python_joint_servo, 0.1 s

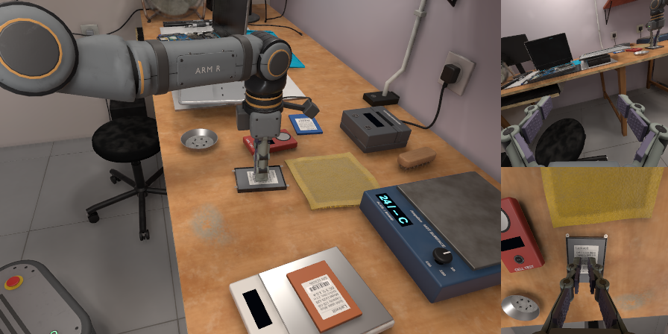R joints 32 25 49 21 -84 -153, 547 -443 26, 1 0 -100, -68 -73 0, 12. L joints -22 32 75 150 -53 37, 431 295 62, 79 -61 -7, -61 -76 -21, 106. Torso joints 694. Camera 101 -772 455, 62 49 -61, 64 -77 3
right.servo_j([0.567, 0.439, 0.857, 0.368, -1.462, -2.677])
right.gripper.move(0.012)
left.servo_j([-0.383, 0.562, 1.312, 2.624, -0.929, 0.651])
left.gripper.move(0.106)
torso.move(0.694)

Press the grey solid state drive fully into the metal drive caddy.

right.servo_j([0.452, 0.490, 1.125, 0.407, -1.487, -2.599])
right.gripper.move(0.052)
left.servo_j([-0.387, 0.564, 1.316, 2.628, -0.930, 0.647])
